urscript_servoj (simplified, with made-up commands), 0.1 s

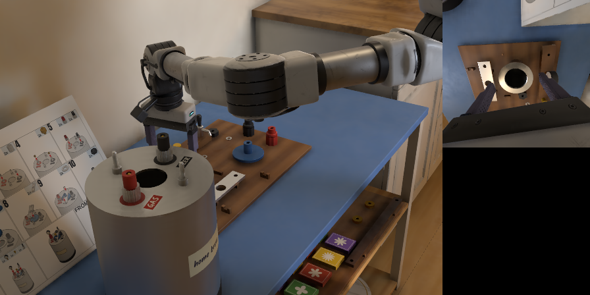R joints -50 91 101 93 89 79 49, 782 38 116, -1 0 -100, 100 -3 -1, 92. Torso joints 631. Base. Camera 215 1001 776, 36 -78 -51, -92 -39 -5
servoj([-0.8654, 1.5875, 1.7690, 1.6144, 1.5585, 1.3757, 0.8578])
rq_move(42)
set_torso([0.631])
set_base([0.000, 0.000, 0.0000])

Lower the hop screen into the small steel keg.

servoj([-0.8581, 1.5764, 1.7859, 1.6067, 1.5720, 1.3669, 0.8545])
set_base([0.000, 0.000, -0.0001])
